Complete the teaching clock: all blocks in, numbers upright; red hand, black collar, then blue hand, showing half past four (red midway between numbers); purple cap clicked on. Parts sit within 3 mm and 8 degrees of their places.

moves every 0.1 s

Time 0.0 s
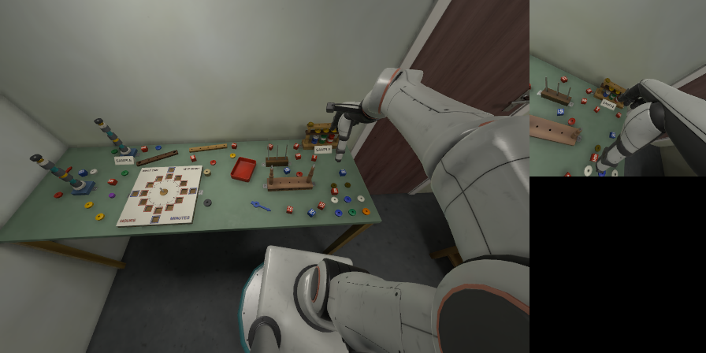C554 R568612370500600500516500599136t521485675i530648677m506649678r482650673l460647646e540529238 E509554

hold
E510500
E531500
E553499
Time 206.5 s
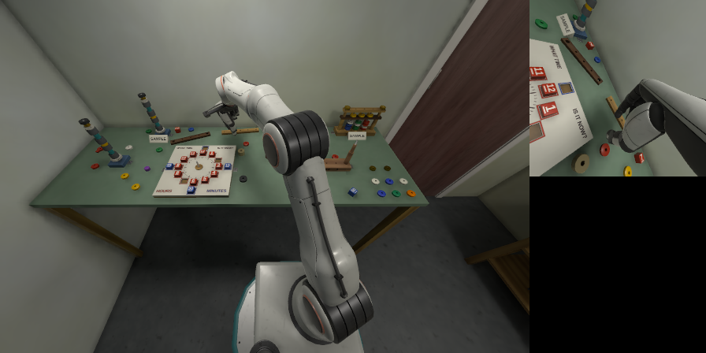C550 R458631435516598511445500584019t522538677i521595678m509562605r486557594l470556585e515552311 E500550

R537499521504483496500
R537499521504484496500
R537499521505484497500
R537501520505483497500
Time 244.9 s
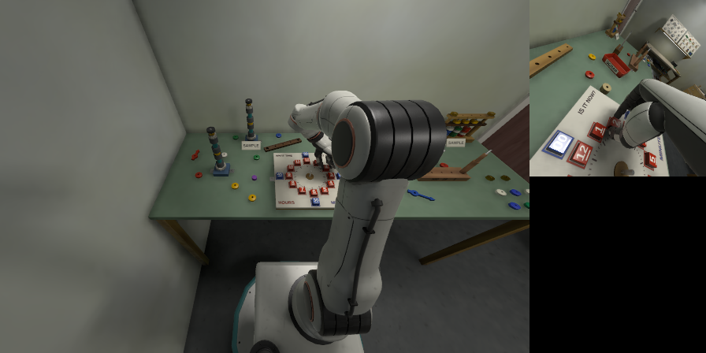C550 R571646388507600499600493497009t520547676i522590678m509564589r486561581l469559573e538536292 E500550

hold
R500499499t500505499i501494499
R500498499t500502500i500498500
Rt500499500i500501500
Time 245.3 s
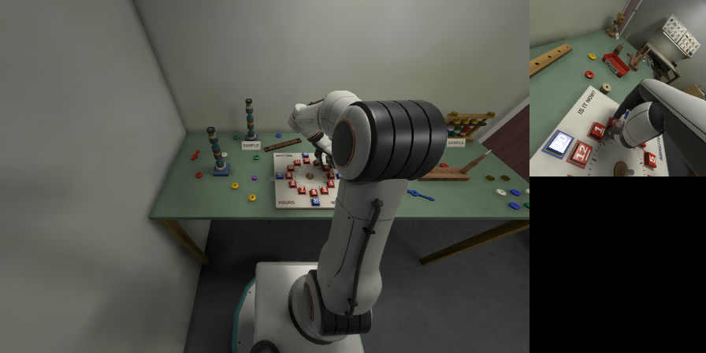C550 R571645388507600499600493497010t520547677i522591678m509564589r486561581l469559573e538536292 E500550

Rt500499500
Rt500498500i500502500
Rt500498500i500502500
Rt501493500i500506500m500499502r500499502l500499502
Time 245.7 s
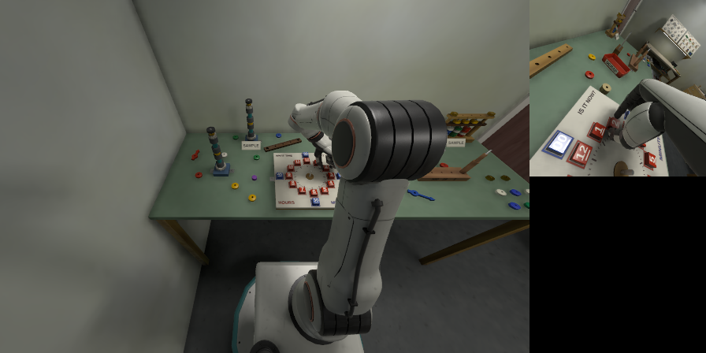C550 R571645388507600499600493497013t519544677i522593678m509564590r486561581l469559573e538536292 E500550

Rt501490500i500507500m500501505r500497505l500500504
Ri499504500m500498509r500499504l501497507
Rt501495500m499500508r500496506l501499504
Rm499500506r500496505l501497505
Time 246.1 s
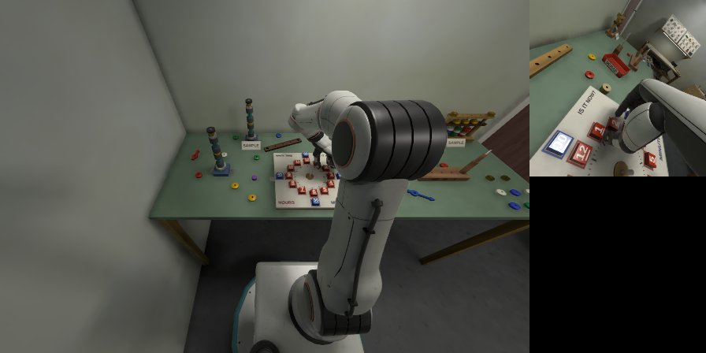C550 R571645388507600499600493497024t521535677i521599678m509563598r486558587l469557579e538536292 E500550

R500494499m499500503r500497505l501498504
R500486500m500500503r500500503l501498504
R497478500m500500503r500501502
R492472500m500500503r500501502l500500502
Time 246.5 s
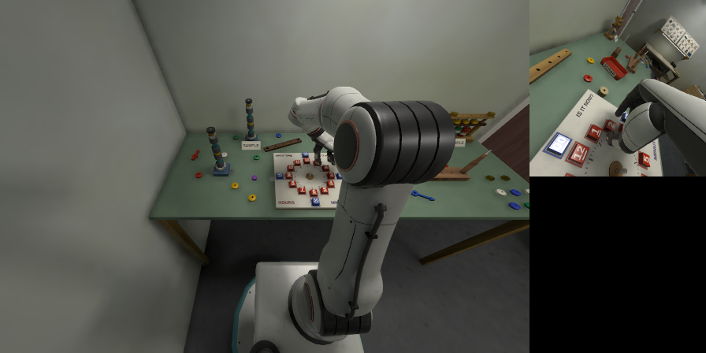C550 R570639388507600499600493497025t521535677i521599678m509563602r486556591l470555583e538535290 E500550

R487473502m500500503r500501502
R483479502r500501502l500501501
R482485502m500500502
R483489502
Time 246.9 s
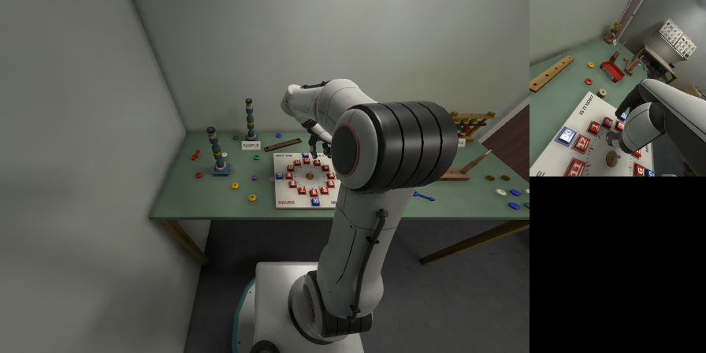C550 R563630389507600500600493497024t521535677i521599678m509562604r486557593l470556585e536534288 E500550

R486493502
R490496501m500500501
R494497500
R498498500
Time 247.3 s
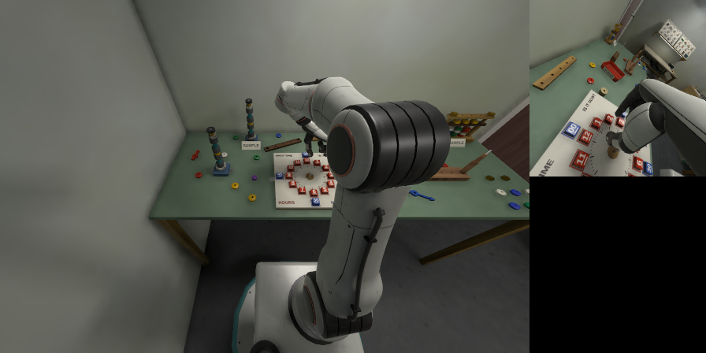C550 R559628390507600499600493497024t521535677i521599678m509562605r486557594l470556585e535535289 E500550

hold
hold
hold
Rt500498500i500503500
Rt500486502i499516502
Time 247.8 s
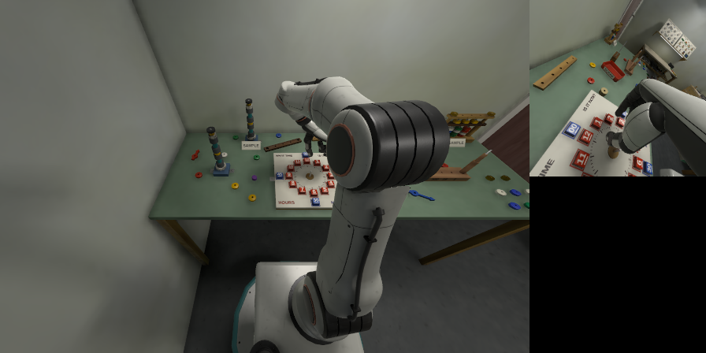C550 R559628390507600499600493497025t521535677i521599678m509562605r486557594l470556585e535535289 E500550

Rt500469502i500531502
Rt500459500i500537500
Rt500463496i501532496
Ri501519496
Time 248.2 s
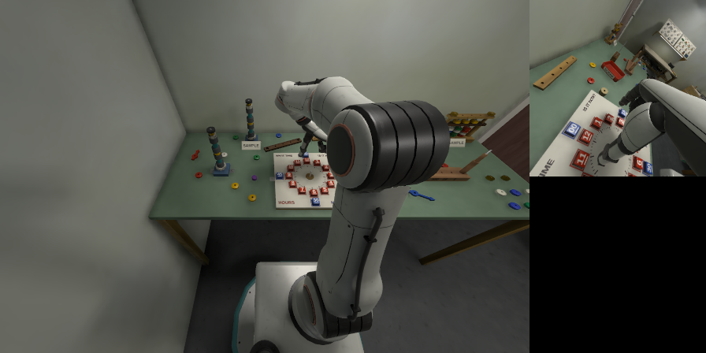C550 R559628390507600499600493497091t521490677i521642678m509562605r486557594l470556585e535535289 E500550

hold
Rt500497499
hold
hold
R493491500499497500500t501508502i500493502
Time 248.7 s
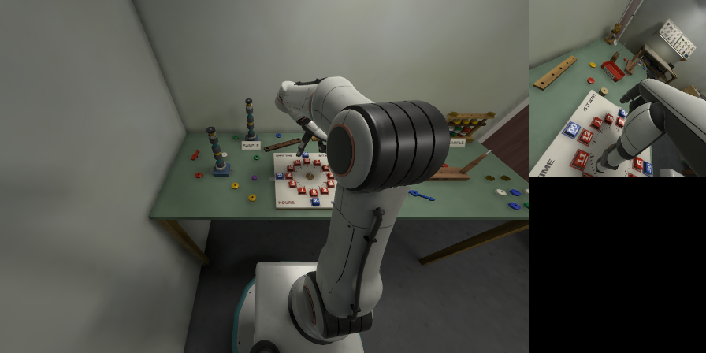C550 R559628390507600499600493497100t521484675i522648676m509562605r486557594l470556585e535535289 E500550

R485483502499493500500t501513502i500487502
R473478504499488500500t500517501i499483501
R465480504498484500500t500512500i500488500
R460480505498482500500t500510500i500490500
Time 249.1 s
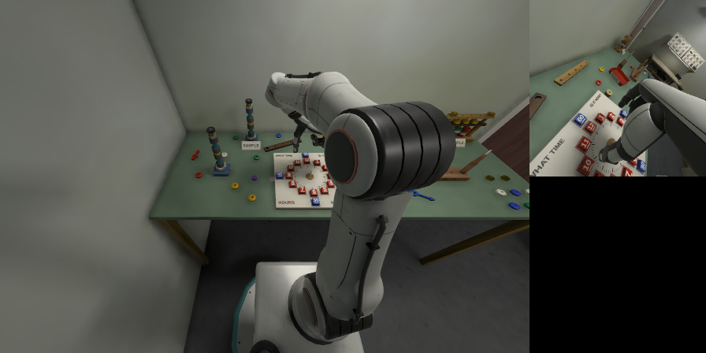C550 R548620391508600498599493514074t522501677i521630678m509562605r486557594l470556585e533533285 E500550

R459480506498481501500t500511500i500489500
R458480506497481501500t500514500i500489500
R459481506497482500500t500511500i500489500
R459481506498481500500t500509499i500488492
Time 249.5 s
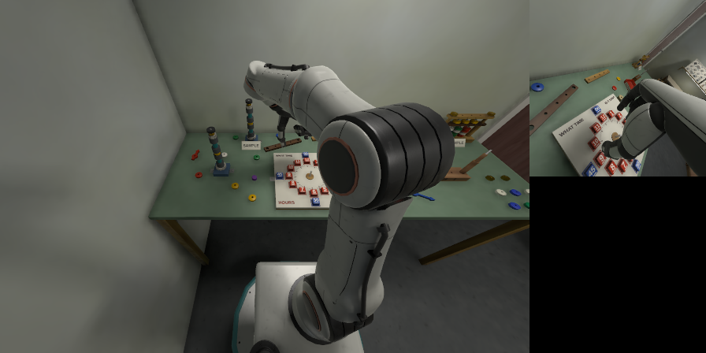C550 R530612394509599496591493541053t522515677i521618678m509562605r486557594l470556585e531533283 E500550

R459480506498481500500t500509494i500488487
R459480505498482500500t500510487i502489480
R460481505498482500500t501509484i502491486
R459481506499481500500t500503491i501497492
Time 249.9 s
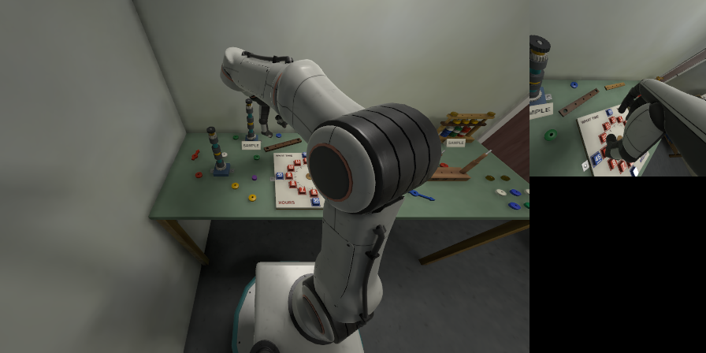C550 R512604397513599495576494565033t522528665i523601659m509562605r486557594l470556585e528533282 E500550

R460481506499481500500t501504490i500498498
R460481506498481500500t500502497i500500499
R459480506499481500500t501506495i501497499m500500498r500500498l501500498
R459480506499482500500t500503498i500499500m500499500r499500500l501500500
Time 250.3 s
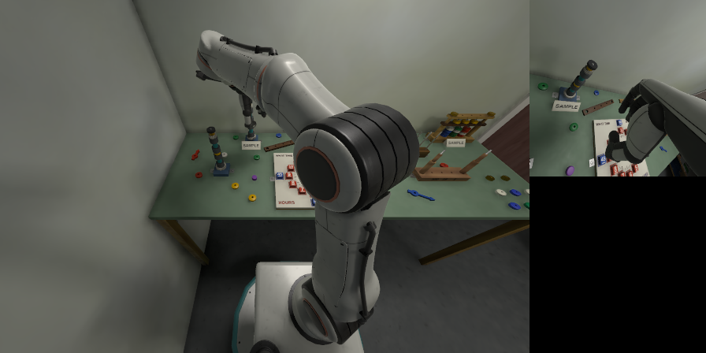C550 R493595400516599496554494584028t523532657i524599656m509562605r486557593l470556584e524534283 E500550

R460481505499482499500t500501500i500498499
R460481505499481499500t500502500i500496499m500500498r500500498l500500498
R460481505499481500500t500498500i500501500m500500501r500500501l500500501
R460481506500481500500t500501499i500499500m500501500r501500500l500500499
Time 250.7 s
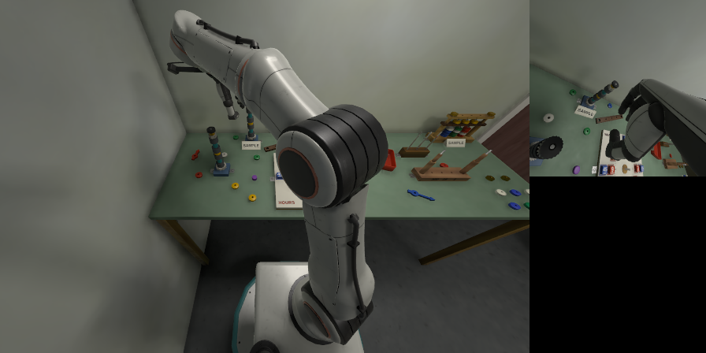C550 R476587402520598499528496596024t523534656i524596655m509562604r486557592l470556583e519536286 E500550

R460482506500482499500t501500498i500503501m500500502r500500502l500500502
R460486505500482499500
R460491505500481499500
R460495506500481499500
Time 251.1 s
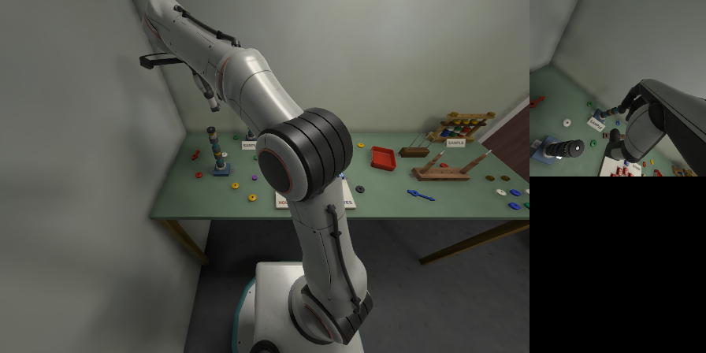C550 R457581405523597504500496600025t524534654i524599656m509562605r486557594l469556585e512540291 E500550

R460498506500482499500
R460501505501481499500
R460504505501481500500
R461512505501482500500
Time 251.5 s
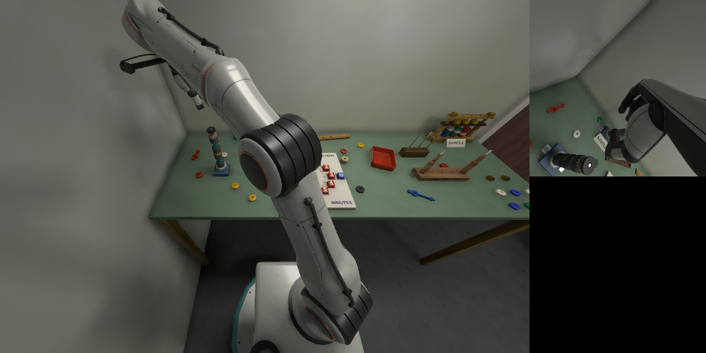C550 R440582407524596510472497596025t524534654i524599656m509562606r486557594l469556585e505545296 E500550

R463523505501483499500
R470536504501486500500
R477546503501489501500
R483551502501491501500
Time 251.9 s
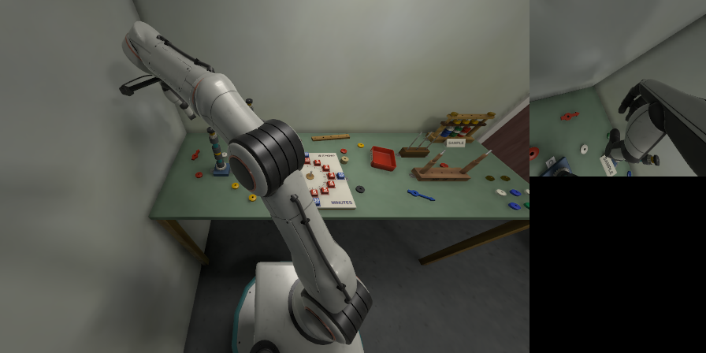C550 R426596410524596516452498588025t524534654i524599656m509562606r486557594l469556585e501549298 E500550

R483553502501492501500
R484553502501492501500
R484552502501492500500
R485550502501492500500
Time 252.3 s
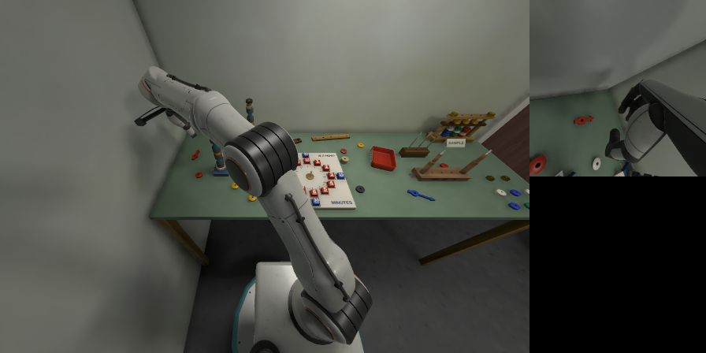C550 R418618411523595520441498581025t524534654i524599656m509562606r486557594l469556585e499552300 E500550

R486548502501493501500
R490544501501495501500
R494538500500496501500
R498532500
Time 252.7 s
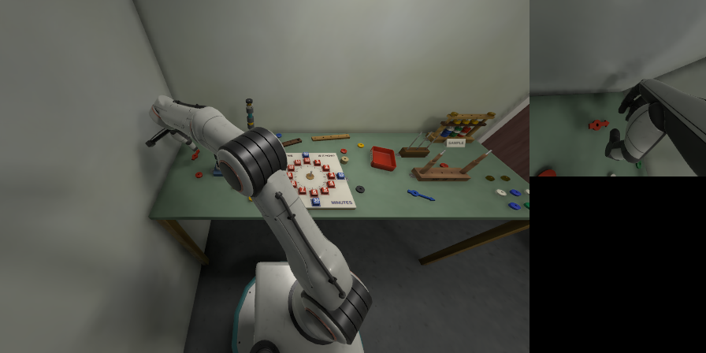C550 R412637411522595522434498575025t524534654i524599656m509562606r486557594l469556585e495556303 E500550

R501526500
R501520500
R501514500
R502507499
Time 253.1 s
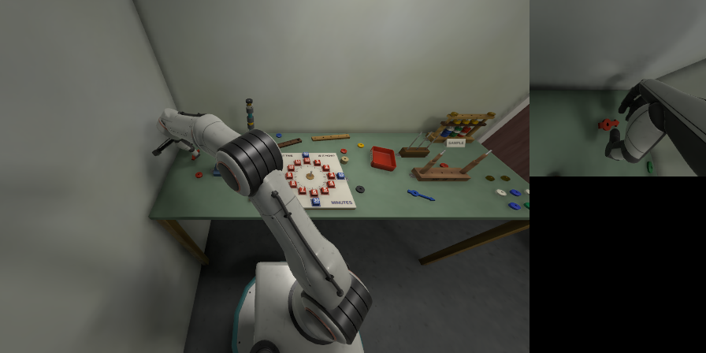C550 R412647412521595522434497575025t524534654i524599656m509562606r486557594l469556585e494558304 E500550

hold
hold
hold
hold
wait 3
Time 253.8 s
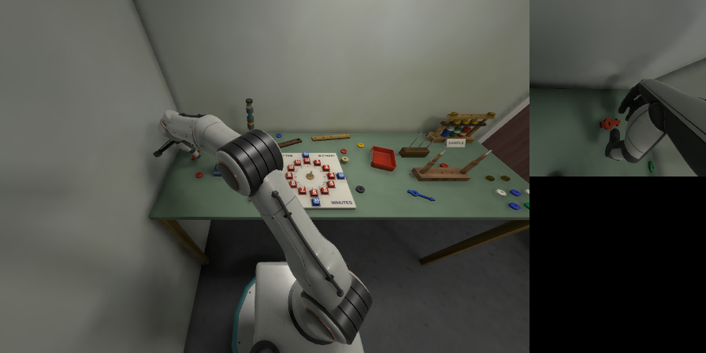C550 R412648412521595522434497575025t524534654i524599656m509562606r486557594l469556585e494558304 E500550

R501508500
R501517500
R501519500
R501514500
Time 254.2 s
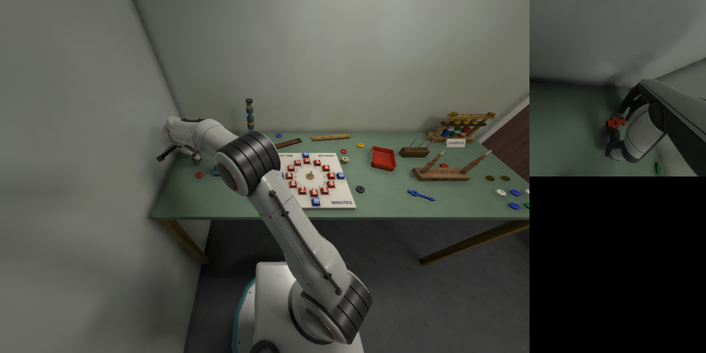C550 R412654412521595522434497575025t524534654i524599656m509562606r486557594l469556585e493560306 E500550

R501508499
hold
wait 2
Rt500506500i500495500
hold
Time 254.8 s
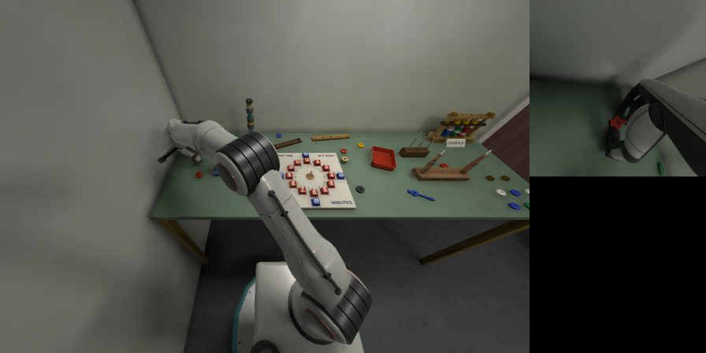C550 R412656412521595522434497575024t524535654i524598656m509562606r486557594l469556585e493560306 E500550

hold
Ri501495500
hold
Rt501501500i501495500
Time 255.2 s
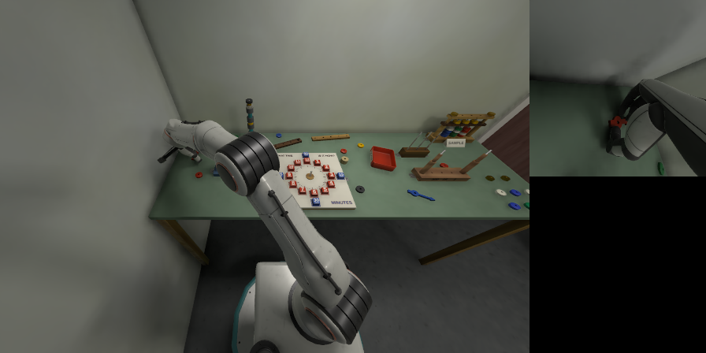C550 R412656412521595522434497575015t524540654i525592656m509562606r486557594l469556585e493560306 E500550

Rt501502500i500496500
Rt500503501i500496501
Ri500496501
Rt500503500i500496500
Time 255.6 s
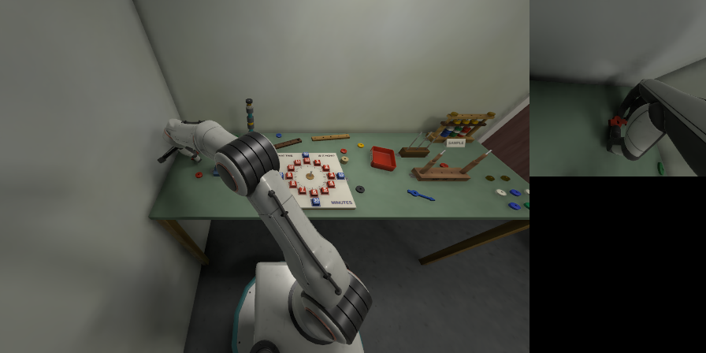C550 R412656412521595522434497575011t524543655i525589657m509562605r486557594l469556585e493560306 E500550

Rt500500499i500499499
Rt501502498i501497498m500500498r500500498l501500498
Rm500500496r500500496l501500496
Rt501503499i501496499m500499495r500500496
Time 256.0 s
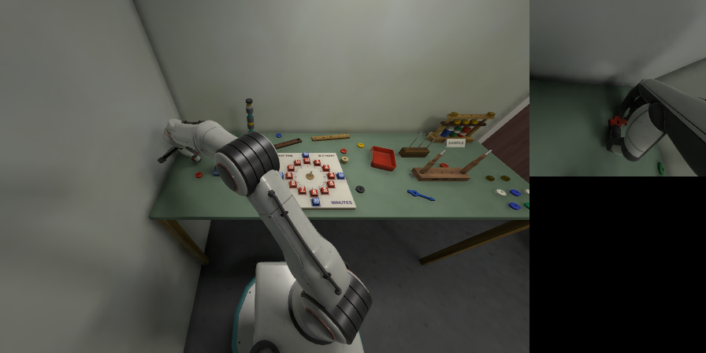C550 R412656412521595522434497575011t525543654i525588656m509562603r486557591l470556582e493560306 E500550

Rm500500495r500500496l501500496
Rm500500496r500501496l500501497
Rt500504499m500501497l500501497
Rm500501498
Rm500501498r499501498
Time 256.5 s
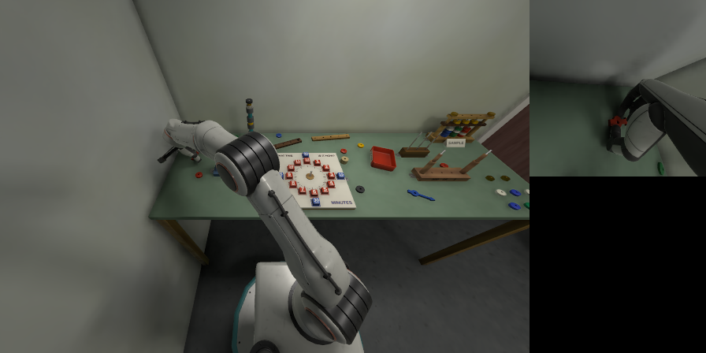C550 R412656412521595522434497575011t525543654i525587656m509562597r486558587l470557578e493560306 E500550

hold
hold
R501495499
R502488499
R503474499i500496499l501500499
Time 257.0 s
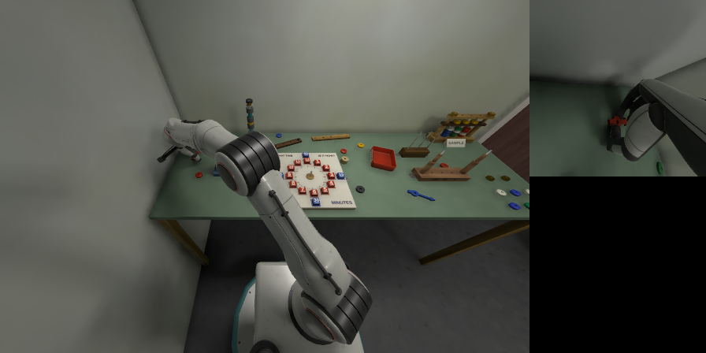C550 R412655412521595522434497575011t524543654i525587656m509563596r486558585l469557578e493559305 E500550

R505462499501502500500m500500498r500501498l500501498
R511454497501505500500
R517450495500507500500m500500498
R521447494499509500500m500500498r500501498l501500499
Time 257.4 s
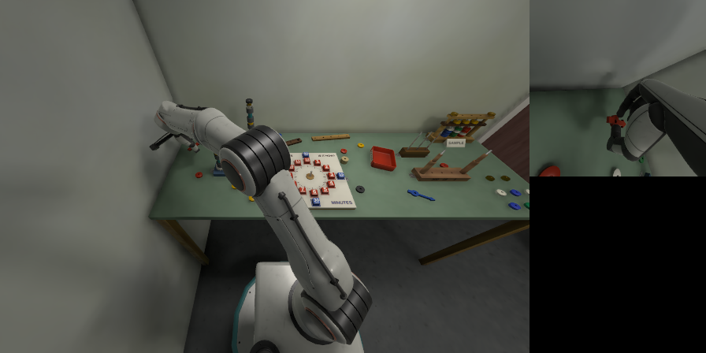C550 R415639411522595522437496578010t524544654i525586656m509563594r486559584l469558576e498553301 E500550

R522447494499510500500t501504499i501496498m500501497r500501497l501501498
R523448494500510499500t501505499i501495498m500501497l501501497
R523447494500510499500m500501497r500501497l500501498
R522448493499509499500t500506498i501494498r500502498
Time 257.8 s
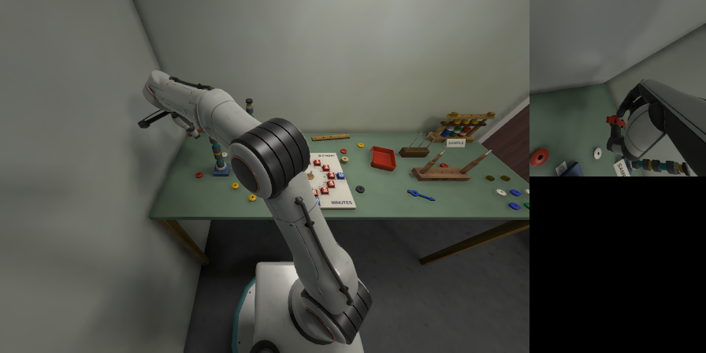C550 R426613408524595519451495587010t525544655i525586656m509564591r486560581l469559573e503546296 E500550

R523449493499510499500i501494497l500500499
R527452493500512499500t500508497i501493497m500500499
R533456492500514498500
R538466490499517498500
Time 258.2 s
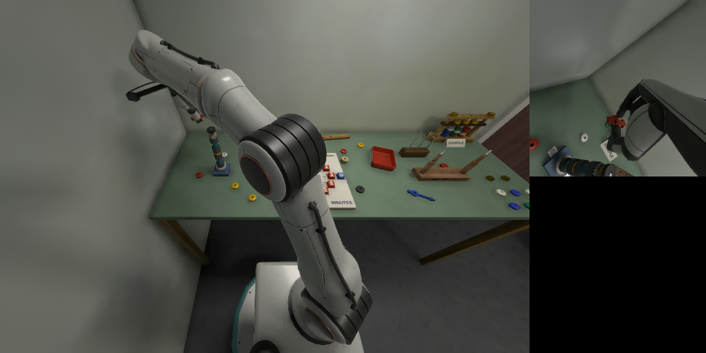C550 R438593405527595514467496594010t524544655i525586657m509564589r486561580l469559573e507543292 E500550

R542477489499519499500
R545486489499519499500
R546492488499519498500
R544500488499519498500
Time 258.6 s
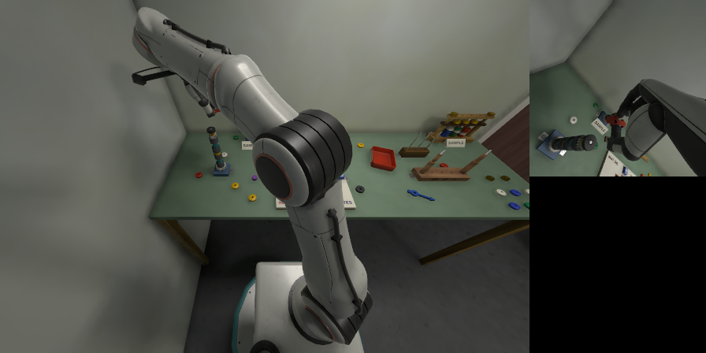C550 R456586400529596505494496600010t524544655i525586657m509564589r486561580l469559572e513539288 E500550

R545507488500520498500
R546514489499520498500
R546519489499520498500
R546522489499520498500
